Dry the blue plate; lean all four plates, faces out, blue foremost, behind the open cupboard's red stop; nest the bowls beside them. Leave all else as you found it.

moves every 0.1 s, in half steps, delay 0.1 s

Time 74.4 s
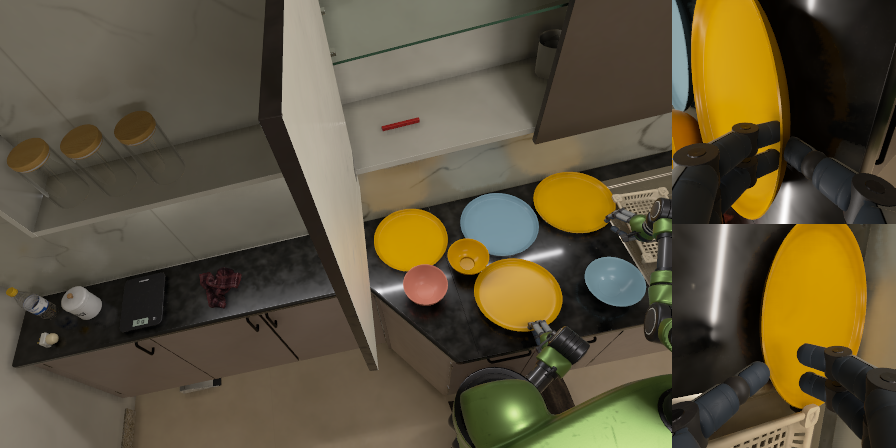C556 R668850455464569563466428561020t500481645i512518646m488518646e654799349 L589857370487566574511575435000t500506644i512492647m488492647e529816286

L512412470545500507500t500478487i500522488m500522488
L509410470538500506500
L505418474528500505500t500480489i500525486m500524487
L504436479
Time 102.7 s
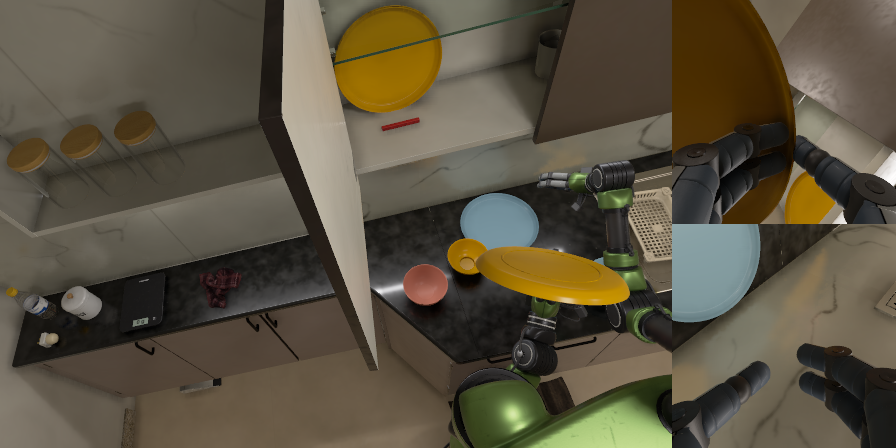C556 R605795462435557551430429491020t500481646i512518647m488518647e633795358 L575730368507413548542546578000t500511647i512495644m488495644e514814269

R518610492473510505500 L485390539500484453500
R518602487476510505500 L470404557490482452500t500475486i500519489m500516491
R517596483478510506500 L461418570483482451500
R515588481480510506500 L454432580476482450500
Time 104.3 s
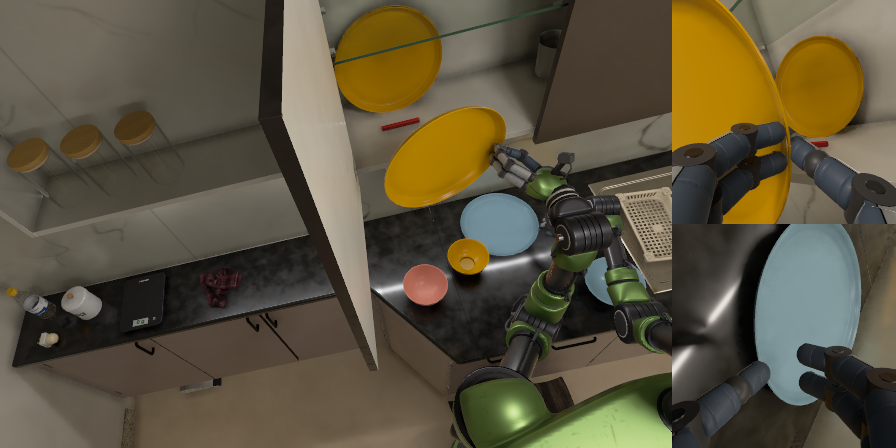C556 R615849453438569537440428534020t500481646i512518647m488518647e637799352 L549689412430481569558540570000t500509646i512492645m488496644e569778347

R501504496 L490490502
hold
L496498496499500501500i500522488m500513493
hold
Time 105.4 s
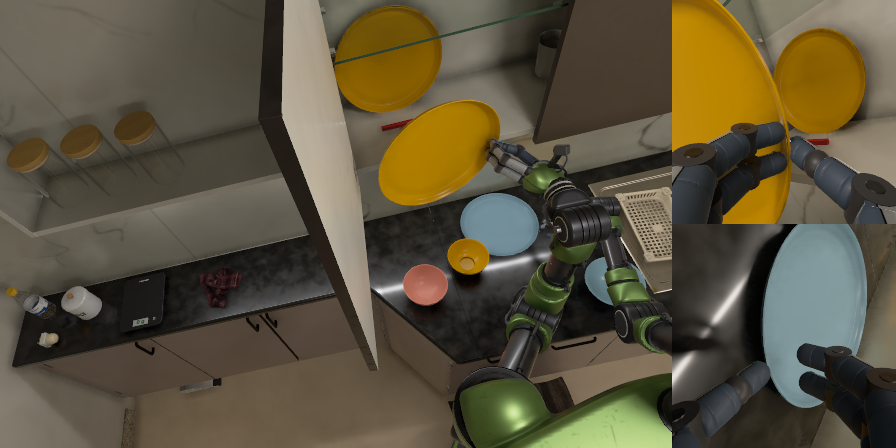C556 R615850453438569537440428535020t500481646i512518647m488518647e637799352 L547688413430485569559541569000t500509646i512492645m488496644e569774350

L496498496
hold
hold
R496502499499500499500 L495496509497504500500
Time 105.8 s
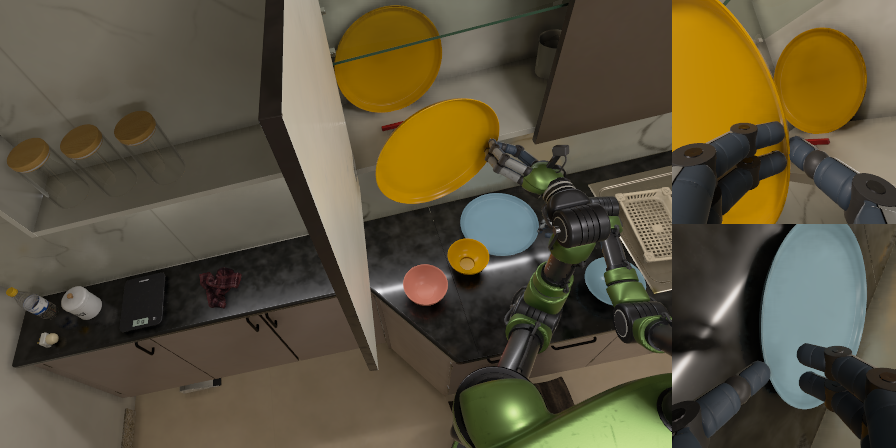C556 R614850453438569537440428535020t500481646i512518647m488518647e637799352 L547688413430485569559541569000t500509645i512492645m488495644e569774350

R492510500498500496500 L489492523493510499500
R485524505494500492500 L482486551490518496500
R478536509493500487500 L472482576487524493500
R475544512491500486500 L466482603487524493500
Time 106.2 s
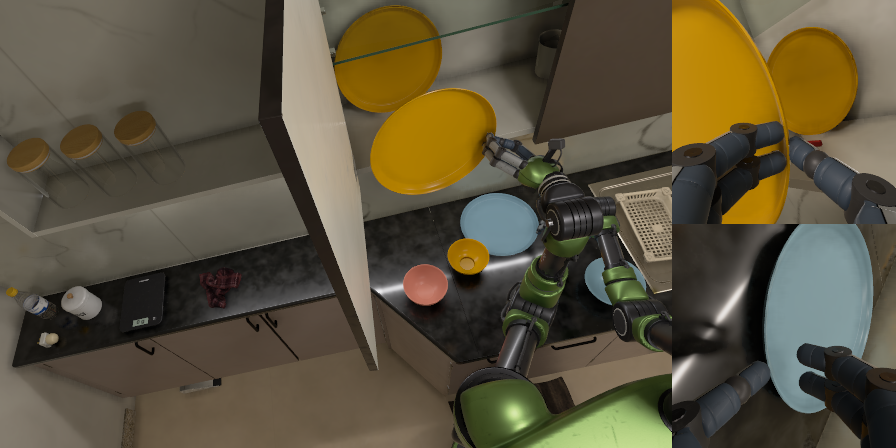C556 R613853454440571536439430537020t500481646i512518647m488518647e637799353 L546687418434488574564543564000t500509645i512492645m488495644e567771354

R473546511493500485500 L463484620489520495500
R478536509493500487500 L462490630491514497500
R483526506496500490500 L465492632
R492514503 L467496628
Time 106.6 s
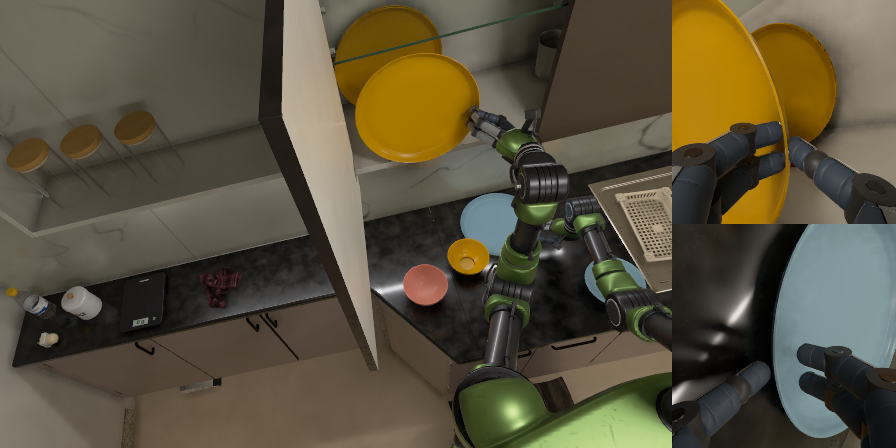C556 R609860456445577532434437540020t500481646i512518647m488518647e633794358 L540685438441496581571544554000t500508645i512491645m488495644e556764363

R496506499 L469496620
L473498607501502501500
L476498595
L477500588
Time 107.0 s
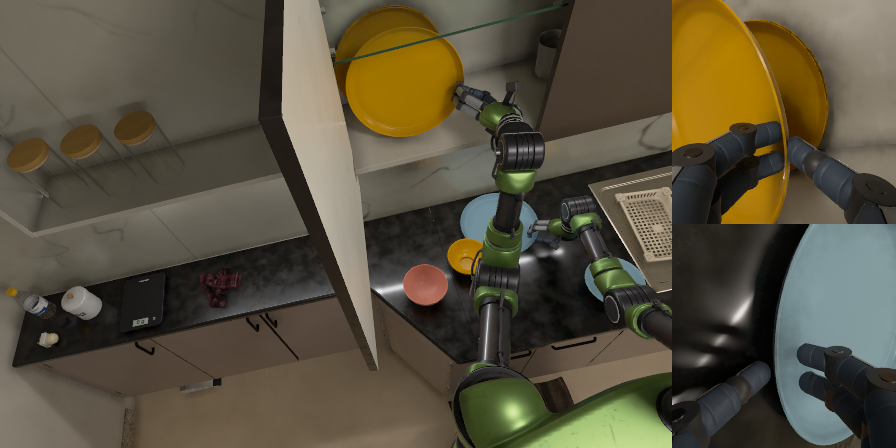C556 R609862456447578532433438540019t500482646i512518647m488518647e632793360 L536685456442496581572545554000t500508645i512491646m488495644e548758368

Rt500499500 L477500583
L478502576
L482504568
L486512553t500476487i500524486m500513495
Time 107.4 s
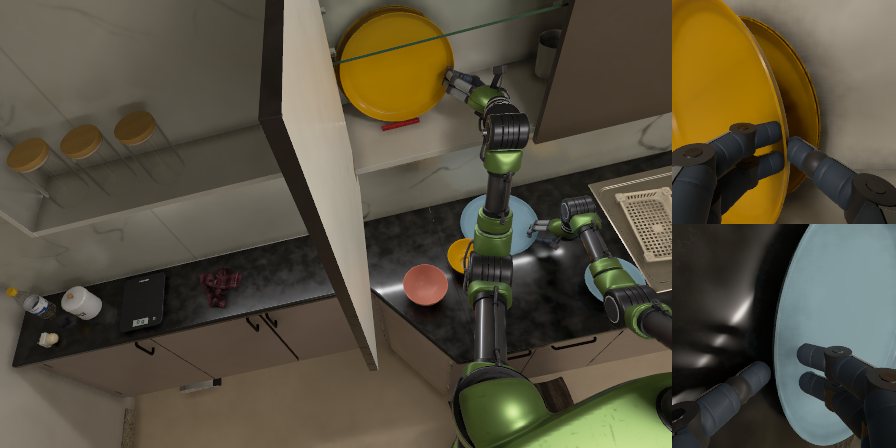C556 R609862456447578532433438540020t500481645i512518647m488518647e632793360 L532685472442496581572544553000t500508645i512491646m488495644e544753371

Rt500499500 L490518537
L493526519
L495528509
L497526500
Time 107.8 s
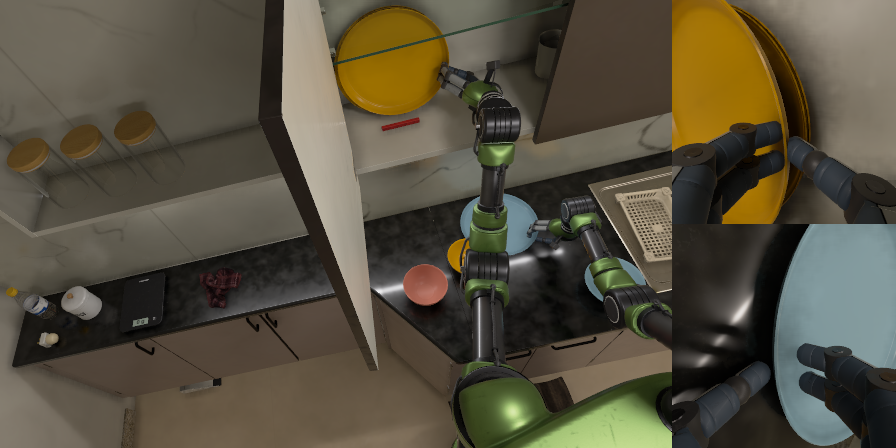C556 R609862456447578532433438540020t500481645i512518647m488518647e632793360 L531689478442496581572544553000t500508645i512491646m488494645e542751372

L499518499
Rt500499500
hold
L497500497
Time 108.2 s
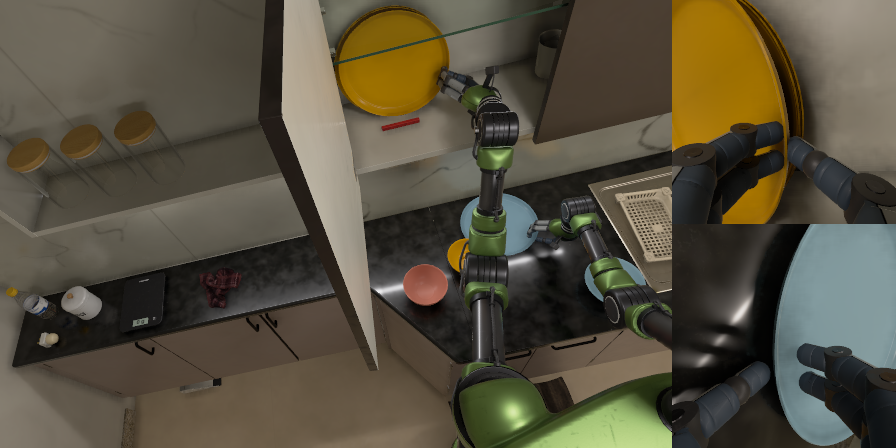C556 R609862456447578532433438540020t500481645i512518647m488518647e632793360 L531692479442496581572544553000t500508645i512492645m488494646e541754371

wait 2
L498498496
Rt500504500i500495500m500494499 Lt500487494i500512495m500507497
R500500497 Lt500500499i500501500m500501500
R500502497t500504500i500495500m500494500 Lt500501500i500499500m500499500
Rt500504500i500495500m500495500 L500498494t500502500i500497500m500497500
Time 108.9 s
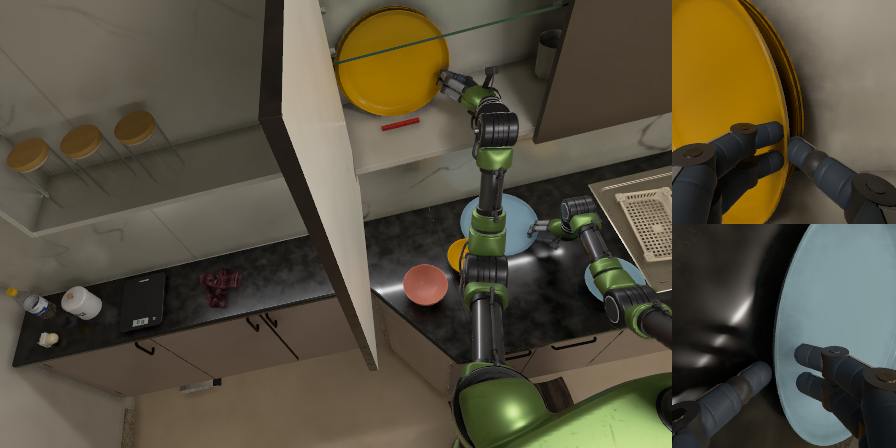C556 R609862456447578532433438540014t500483645i512515647m488514646e632793360 L530692479442496581572545553000t500509645i512491646m488493646e541754371

R500502497t500504500i500495500m500496500 L501498490t500503500i500496500m500496500
R498502496t500504500i500495500m500495500 L508500483501500499500t500505500i500494500m500494500
Rt500504500i500495500m500495500 L512502470501500496500t500505500i500496501m500494501
Rt500504500i500495500m500495500 L513504454503498494500
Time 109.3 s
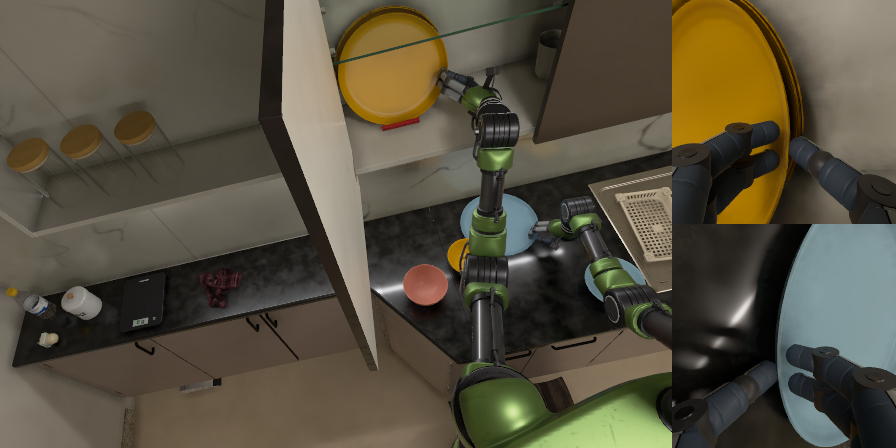C556 R609863456447578532433438540005t500488645i512510647m488509646e632793360 L531692478442495582572544553007t500513646i512487646m488489646e542755371

R500498497t500504500i500496500m500499500 L494508445507496484500
R501494499502500504500t500504498i500496498m500496498 L463514443512492473500m500499500
R504486501506500511500t500514493i500489494m500488494 L425520451517490461500
R509476503512500520500t500523486i500481489m500480489 L391526460519488454500
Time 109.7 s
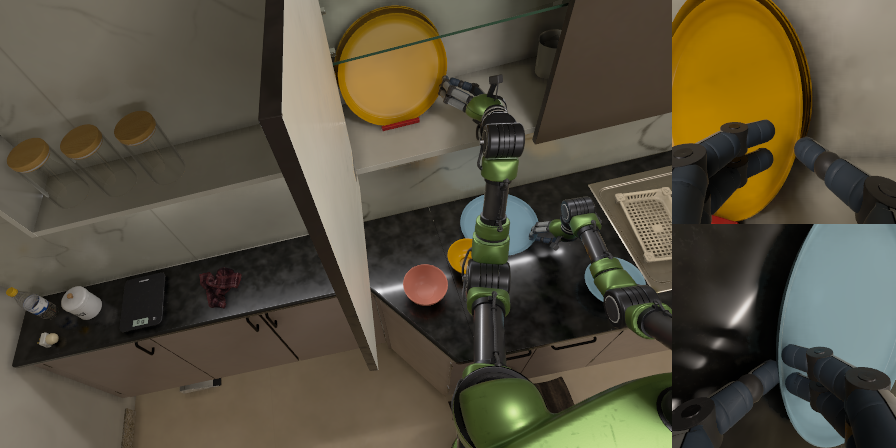C556 R609863456446578532433438540000t500490646i512507647m488508647e632793360 L532693472441497581573540555014t500516646i512485647m488485647e542760369

R513460504518500528500t500524485i500481489m500479489 L373526474520488453500
R518446504522500535500i500481490 L369524486519488457500
R521430501525500540500t500522487m500479489 L384516506515490464500
R523416497527500542500i500480489m500478488 L407508528511494474500
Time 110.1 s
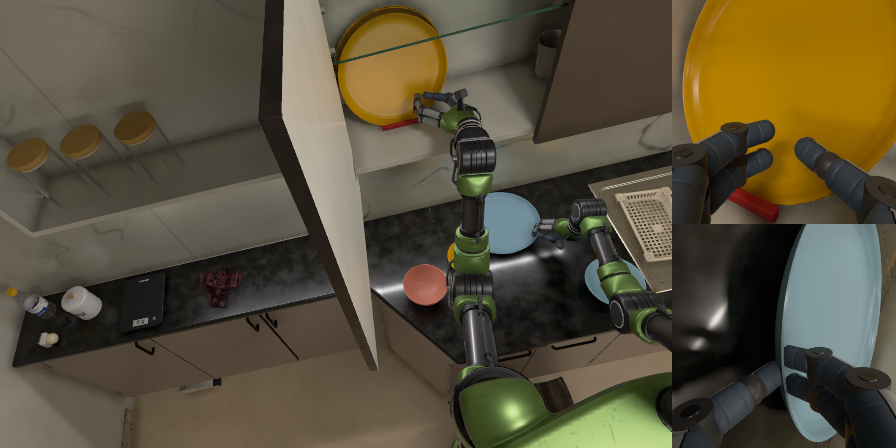C556 R610858457437568537442426535000t500493643i512506646m488507646e636796356 L513698466436505577576512563014t500516646i512485647m488485647e532766367

R522408494524500539500t500521488 L433498547507496484500
R522410491519500532500 L456492561
R521422490513500524500t500520489i500477487m500477487 L473486560
R517440491509500514500 L484488551
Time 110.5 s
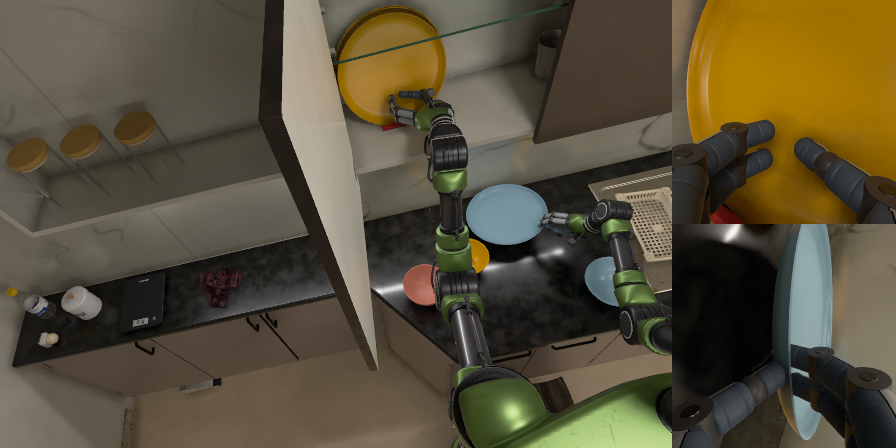C556 R614844457424548545459412524000t500494643i512508647m488508647e641801350 L500698472434509575575500566014t500516645i512485647m488485647e525763368

R510460493506500508500 L490492537
R504478493 L494494524
L495496514t500502501
Lt500503501
